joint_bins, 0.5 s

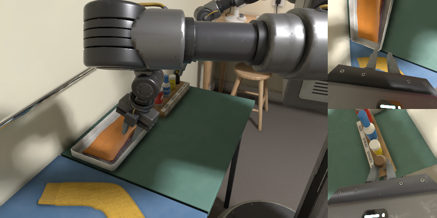R joints 73 57 -104 83 -33 25 47, 550 -339 88, 18 63 -75, 96 -28 0, 19. L joints 98 28 -123 114 -56 -25 75, 530 201 144, 35 -4 -94, -93 10 -35, 26. Torso joints 765. Base. Camera 198 786 685, 29 -77 -56, -94 -34 -1

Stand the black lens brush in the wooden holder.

117 121 128 115 136 130 123 22 128 128 128 128 128 128 128 61 128 128 128 128
